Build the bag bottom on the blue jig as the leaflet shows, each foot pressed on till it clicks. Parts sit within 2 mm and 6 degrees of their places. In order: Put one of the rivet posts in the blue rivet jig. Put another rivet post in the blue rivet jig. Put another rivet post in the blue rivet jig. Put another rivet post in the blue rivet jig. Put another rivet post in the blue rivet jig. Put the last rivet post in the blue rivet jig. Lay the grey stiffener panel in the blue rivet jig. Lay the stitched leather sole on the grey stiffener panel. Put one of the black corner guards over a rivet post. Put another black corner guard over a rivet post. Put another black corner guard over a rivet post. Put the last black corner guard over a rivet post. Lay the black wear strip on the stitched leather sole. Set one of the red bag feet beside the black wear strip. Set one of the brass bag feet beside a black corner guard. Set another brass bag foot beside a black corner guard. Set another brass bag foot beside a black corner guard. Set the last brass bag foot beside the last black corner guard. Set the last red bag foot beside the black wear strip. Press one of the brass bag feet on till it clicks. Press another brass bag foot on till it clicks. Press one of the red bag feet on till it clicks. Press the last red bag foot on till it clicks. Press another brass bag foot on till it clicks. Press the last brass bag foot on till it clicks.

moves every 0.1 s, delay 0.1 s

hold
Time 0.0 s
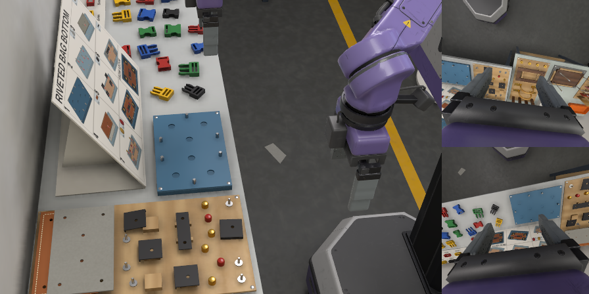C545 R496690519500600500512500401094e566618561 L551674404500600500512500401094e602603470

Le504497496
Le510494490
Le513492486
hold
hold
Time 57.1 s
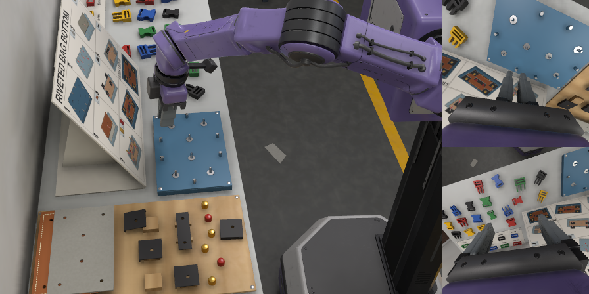C545 R465690576500600500505500400094e546617589 L472730496481598510533516407015e539634446

L493490443515476519500e529467478
L492492446515476518500e525466502
L491493446515476518500e519467533
L490495447515475518500e510476559
L487495447515475519540e501490563
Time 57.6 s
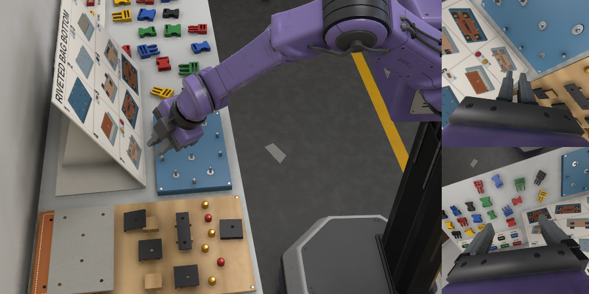C545 R465690576500600500505500400094e546617589 L469726468446582519555552435015e551617445

L484496448515475519540e492505550
L483498449514475520540
L483501449514475520540
L483503450514475519533
L483504452514476518500
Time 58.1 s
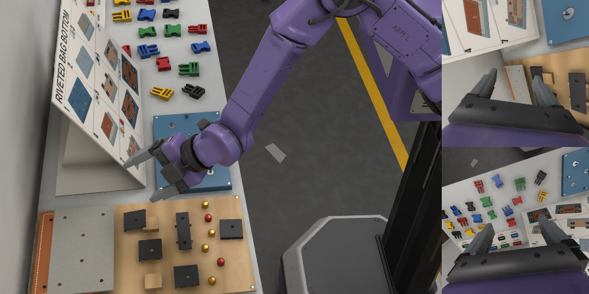C545 R465690576500600500505500400094e546616589 L463725447421561510555577468090e547621458

L484505456513478517500
L486507462511481515500e483527492
L487509470509484512500
L490510481506490508500
L492509490503494504500
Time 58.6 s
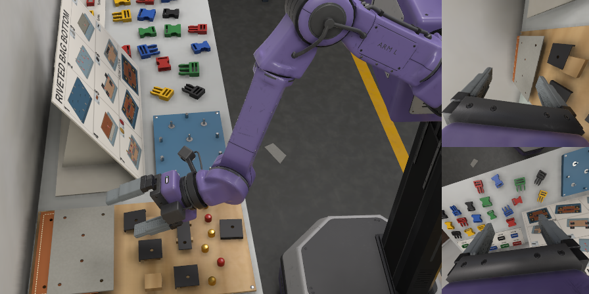C545 R465690576500600500505500400094e546617589 L456727427408539492539592500093e540632454

L496506497
hold
hold
hold
L500500500
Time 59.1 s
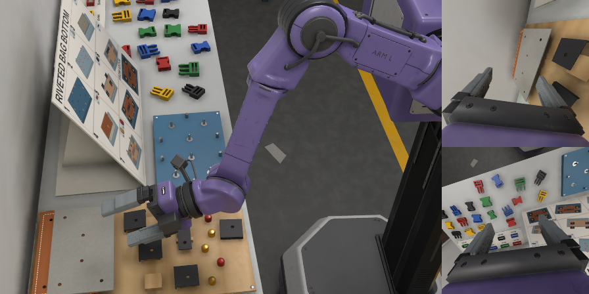C545 R465690576500600500505500400094e546617589 L454730425407536488536593505093e538635452

L499501500
L495504499
L490508499
L485512498
L483513498
L485511498
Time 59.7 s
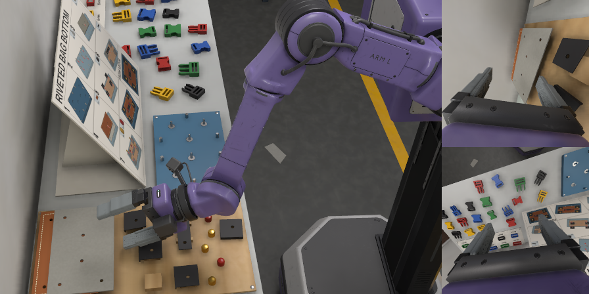C545 R465690576500600500505500400094e546617589 L451732425407536488536593504093e536639451

L488507499
L491504499
L493503500500500500460
L495501500500500500460
L497500500500500500460
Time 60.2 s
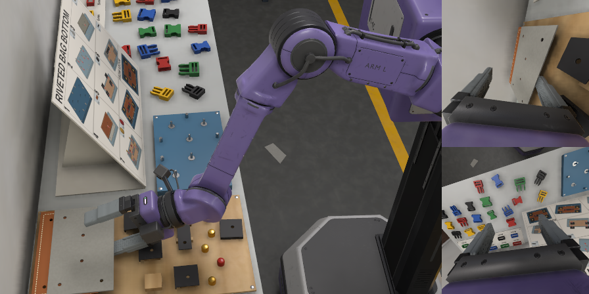C545 R465690576500600500505500400094e546617589 L446736424408536488536593504093e535644450

L499499500500500500460
L501499500500500500460
L501499500500500500476
hold
hold
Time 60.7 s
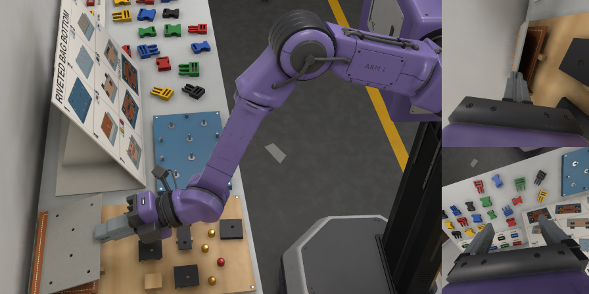C545 R465690576500600500505500400094e546617589 L445736424407536488536593505002e535644450

L502495501500500503500
L507490502499500506500
L522485505499500508500e503491514
L539486508499499508500e504488520
L553490511499499507500
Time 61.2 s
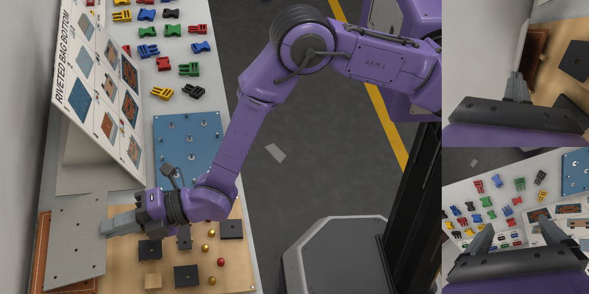C545 R465691576500600500505500400094e546617589 L450732425405530488529596504002e535642452

L558493512499499506500
L560497513499500505500
L560498513499500505500e503497516
L559499517499500504500e502498509
L557499521500500504500e501500502
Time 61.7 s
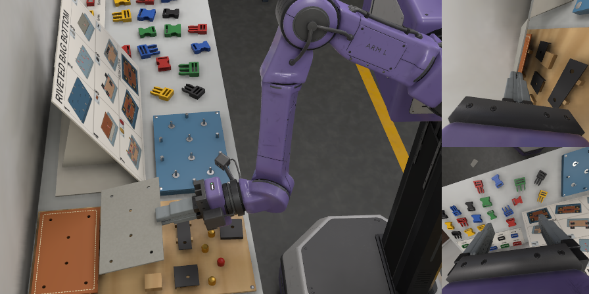C545 R465691576500600500505500400094e546617589 L476730431403522486521598502002e537638461

L550500532500500504500e499502500
L542502542500500504500e498506506
L530504552e498508507
L521505558500501503500e497510510
L514506561e497511508
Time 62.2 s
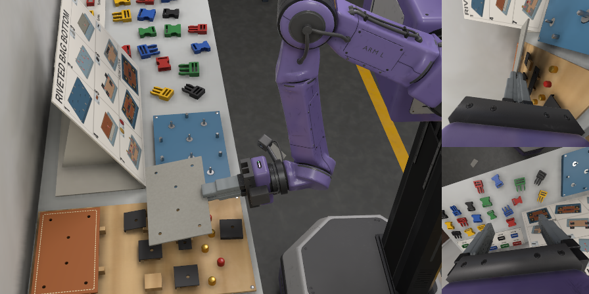C545 R465690576500600500505500400094e546616589 L495730448402517486517599502002e537638463

L510506562500501502500e497513511
L507506562e497515511
L505506561500500501500e496517511
L503506559e496519510
L501506555500501501500e496520509
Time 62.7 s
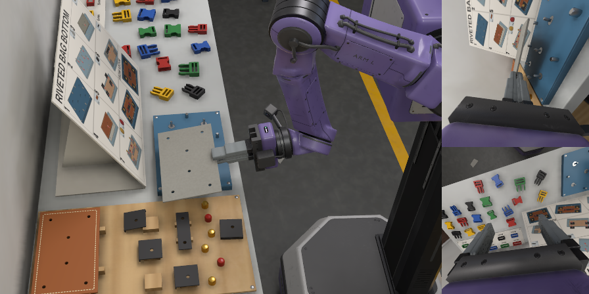C545 R465690576500600500505500400094e546616589 L499733476402514486514599502002e535644467

L501506546e498518511
L500506536e498517508
L501506524e498515505
L500506514e497512499
hold
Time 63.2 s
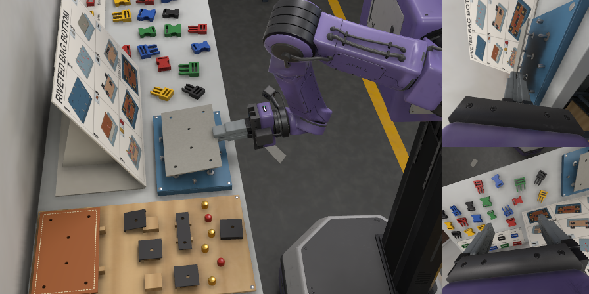C545 R465690576500600500505500400094e546617589 L499736494402514486513599502002e534652471

hold
L500500500
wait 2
L500503500
L500507500500499501500
L500509500
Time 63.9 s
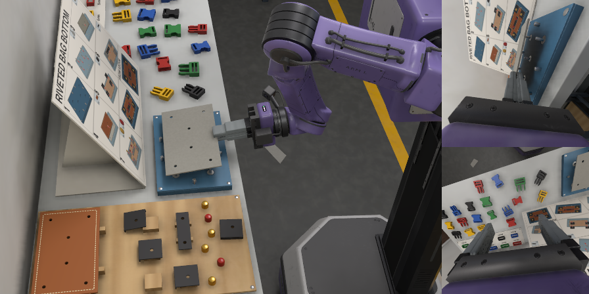C545 R465690576500600500505500400094e546617589 L499737495402514487513599502002e533654471

L500508500
L500507500
L500507500e498510497
L500507500e497510494
L500507500e497511493
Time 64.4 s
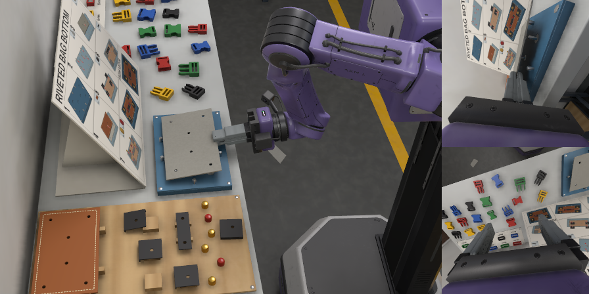C545 R465690576500600500505500400094e546616589 L498741495402513486513599502002e533659471

L500505499e498507495
hold
hold
hold
L500500500500500500510
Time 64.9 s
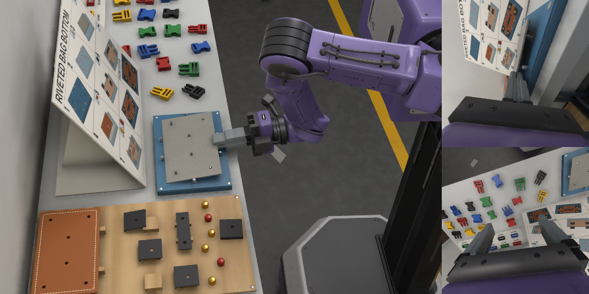C545 R465690576500600500505500400094e546617589 L498743495402513486513599502002e532661470

L500500500500500500507
hold
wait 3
L504499501
L507499501
L509500501
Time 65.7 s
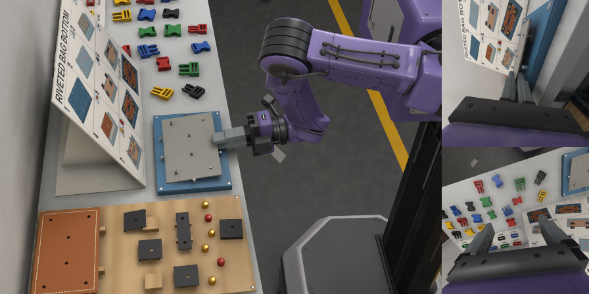C545 R465690576500600500505500400094e546617589 L499743495402513486513599502008e533661471

L510500501
L512498501
L514495501
L511487500
L506480496500500500500
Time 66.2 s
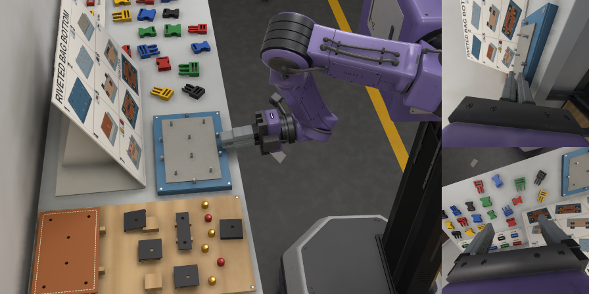C545 R465690576500600500505500400094e546617589 L504742495402513486513599502008e533660474

L497473484500500499500
L489472470
L481478456500500498500
L476486447500501497500
L473493442500501497500
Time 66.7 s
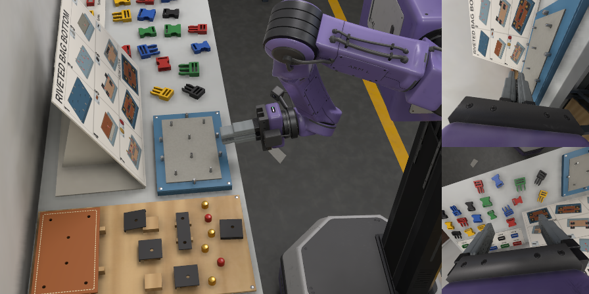C545 R465690576500600500505500400094e546617589 L502732487402514486514599502008e533649464

L472495441501501497500
L472496442501500497500
L471496443501500496540
L470497443500500495540
L469497443500500495540
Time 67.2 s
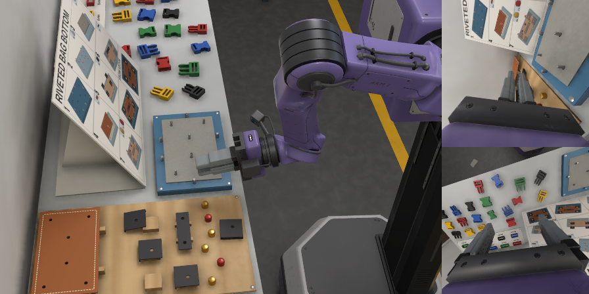C545 R465690576500600500505500400094e546617589 L489729460403520487519598503026e538640436

L468498444500500495537
L466499446501500495500
L461500451501500495500
L455502457501500495500
L450504468500500496500
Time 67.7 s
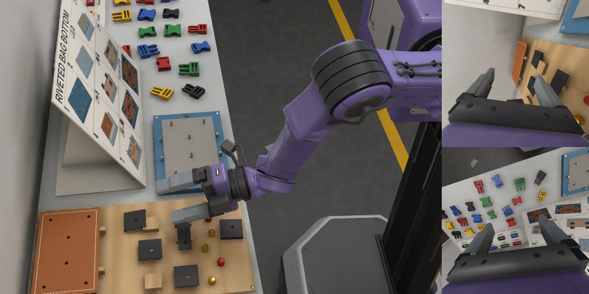C545 R465690576500600500505500400094e546617589 L474728435404527488527596504085e549636418

L448505478500500496500
L453505489
L461504495500500498500
L473503499
L483502500
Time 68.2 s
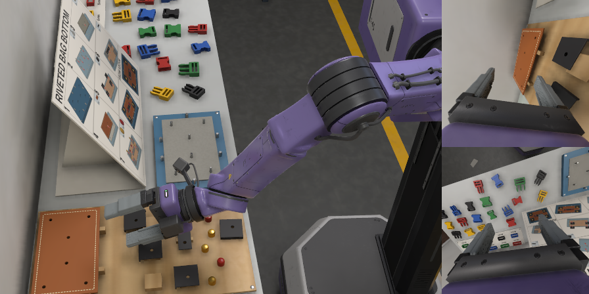C545 R465691576500600500505500400094e546616589 L453730424406532488532595504085e547642416

L492501501
hold
hold
L500500501
hold
